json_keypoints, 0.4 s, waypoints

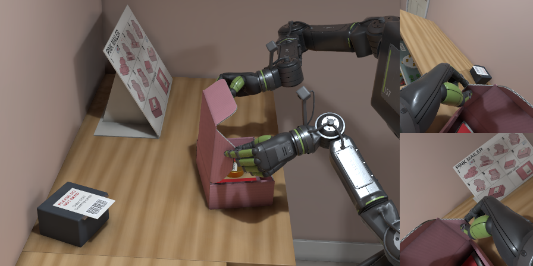R 526 -159 173, 74 56 -37, 60 -80 0, 0, tips 15 40 124, 17 52 126, 6 44 63, -10 43 56, -22 42 51. L 526 112 170, 76 -53 -38, -58 -82 0, 0, tips 15 -41 123, 19 -53 125, 6 -45 63, -10 -43 56, -22 -42 51. Base. Camera 783 1279 872, -14 -87 -48, -99 14 3
{"right": {"points": [437.5, -226.8, 217.3, 520.3, -151.4, 173.0, 532.3, -167.4, 172.9], "thumb": [14.9, 39.7, 123.8], "index": [17.0, 51.6, 125.7], "middle": [6.2, 44.4, 62.9], "ring": [-9.9, 42.9, 55.8], "little": [-21.9, 41.9, 50.6]}, "left": {"points": [435.2, 175.7, 215.5, 520.2, 103.4, 170.0, 531.8, 119.7, 170.1], "thumb": [15.4, -41.0, 122.8], "index": [18.9, -52.8, 125.3], "middle": [6.4, -44.7, 62.9], "ring": [-10.1, -43.0, 55.8], "little": [-22.0, -41.7, 51.1]}, "base": [0.0, 0.0, 0.000]}

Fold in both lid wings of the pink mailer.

{"right": {"points": [401.5, -182.4, 207.2, 495.5, -121.5, 163.0, 504.8, -139.2, 162.9], "thumb": [17.8, 58.1, 116.1], "index": [20.4, 31.7, 116.8], "ring": [-10.2, 42.3, 56.0], "little": [-21.2, 41.0, 51.1]}, "left": {"points": [401.1, 128.2, 205.1, 496.8, 70.8, 160.0, 505.6, 88.8, 160.1], "thumb": [17.1, -56.0, 117.3], "index": [20.2, -34.2, 116.8], "middle": [6.4, -44.7, 62.8], "ring": [-10.2, -43.3, 55.6], "little": [-21.4, -41.3, 51.2]}, "base": [-0.5, 0.1, 0.000]}
